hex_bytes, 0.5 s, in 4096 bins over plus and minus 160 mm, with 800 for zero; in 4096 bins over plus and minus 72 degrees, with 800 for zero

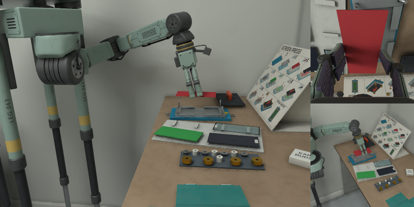R 142 227 896, 25 97 -7, 23 1 97, 66. Base. Camera 339, -1 29 96, 100 4 0

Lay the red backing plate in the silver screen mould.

83F99DAE57DE7FF7977F6800800800
